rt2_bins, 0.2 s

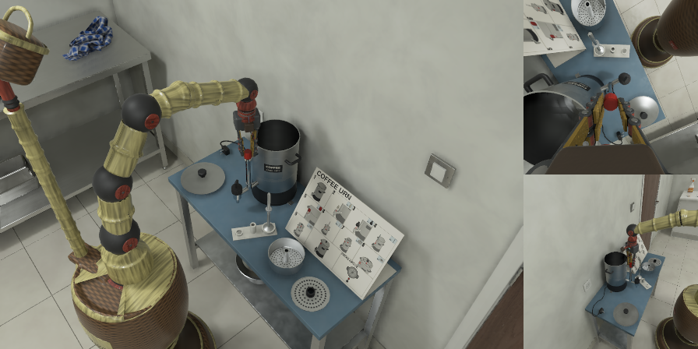R 589 -109 316, -1 0 -100, -74 67 0, 29. Base. Camera -474 -905 1557, 57 39 -72, 57 -82 0

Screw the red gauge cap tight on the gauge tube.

0 128 128 128 128 128 42 253 128 128 128
